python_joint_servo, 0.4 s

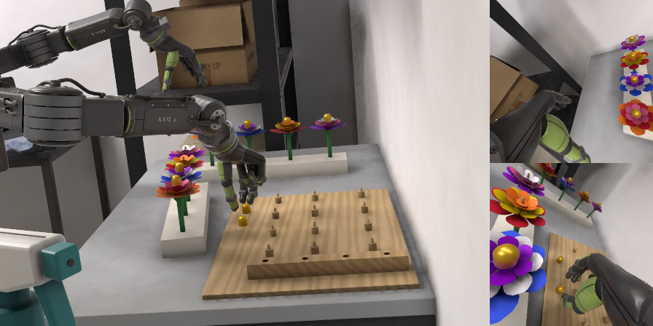R joints 97 90 -107 99 98 -43 -18, 440 -465 62, 0 -1 -100, 93 36 0, 28, tips 15 25 125, 24 69 126, 6 69 126, -10 40 66, -22 39 59. L joints 99 12 -82 64 -116 79 -128, 646 36 236, 0 0 -100, -100 0 0, 96, tips 15 12 123, 21 -106 124, 4 -106 125, -13 -107 122, -28 -104 102. Torso joints 379. Base. Camera -356 -1619 482, 56 79 -24, 80 -59 -10
right.servo_j([1.688, 1.578, -1.875, 1.726, 1.715, -0.758, -0.311])
right.gripper.move(0.028)
right.move_thumb(0.015, 0.025, 0.125)
right.move_index(0.024, 0.069, 0.126)
right.move_middle(0.006, 0.069, 0.126)
right.move_ring(-0.010, 0.040, 0.066)
right.move_little(-0.022, 0.039, 0.059)
left.servo_j([1.723, 0.217, -1.433, 1.118, -2.018, 1.386, -2.232])
left.gripper.move(0.096)
left.move_thumb(0.015, 0.012, 0.123)
left.move_index(0.021, -0.106, 0.124)
left.move_middle(0.004, -0.106, 0.125)
left.move_ring(-0.013, -0.107, 0.122)
left.move_little(-0.028, -0.104, 0.102)
torso.move(0.379)
base.move(0.000, 0.000, 0.000)

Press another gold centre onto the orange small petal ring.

right.servo_j([1.640, 1.562, -1.904, 1.714, 1.719, -0.682, -0.325])
right.gripper.move(0.029)
right.move_little(-0.021, 0.039, 0.059)
